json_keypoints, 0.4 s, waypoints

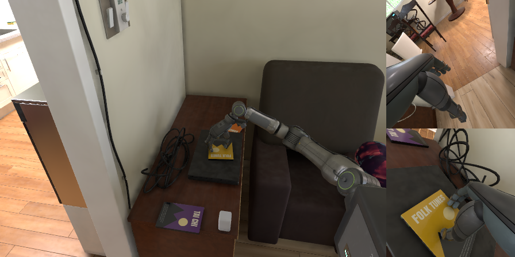R 632 -650 808, 0 0 -100, 90 44 0, 65, tips 15 14 148, 28 97 149, 8 97 148, -11 48 72, -25 48 65. L 728 266 759, 0 0 -100, -100 0 0, 114, tips 18 13 147, 25 -124 148, 5 -125 149, -15 -125 145, -33 -123 122. Camera 516 510 1719, 18 -81 -56, -98 -20 -3
{"right": {"points": [631.7, -649.6, 927.9, 594.2, -668.7, 807.7, 670.4, -630.8, 808.1], "thumb": [14.8, 14.1, 147.6], "index": [27.5, 96.6, 148.9], "middle": [7.5, 97.4, 148.3], "ring": [-11.5, 48.1, 72.3], "little": [-24.7, 47.6, 65.4]}, "left": {"points": [728.4, 265.6, 878.9, 661.1, 265.8, 759.0, 795.3, 265.8, 758.8], "thumb": [17.9, 12.6, 147.0], "index": [25.1, -124.1, 148.4], "middle": [4.8, -124.5, 149.1], "ring": [-14.9, -125.3, 144.6], "little": [-33.4, -123.0, 122.4]}}

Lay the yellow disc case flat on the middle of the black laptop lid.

{"right": {"points": [633.5, -648.3, 939.5, 594.9, -666.7, 818.6, 676.4, -627.0, 820.5], "thumb": [17.9, 11.0, 148.1], "index": [28.6, 100.7, 149.4], "middle": [7.5, 100.4, 149.3], "ring": [-11.9, 48.3, 73.8], "little": [-25.2, 47.0, 67.0]}, "left": {"points": [728.8, 265.0, 878.8, 661.6, 265.1, 758.9, 795.8, 265.1, 758.8]}}
